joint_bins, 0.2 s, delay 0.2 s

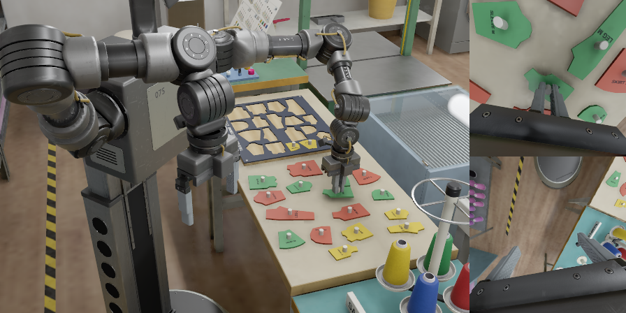R joints 148 37 -125 115 -76 42 167, 439 -295 434, 0 0 -100, 13 99 0, 110. L joints 86 57 -118 108 -60 -12 103, 426 405 28, 0 0 -100, 58 82 0, 11. Torso joints 778. Base. Camera 911 -931 1033, -46 71 -54, 84 54 -1

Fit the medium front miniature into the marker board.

127 128 128 128 129 127 129 255 133 152 125 148 124 121 101 1 129 128 128 128
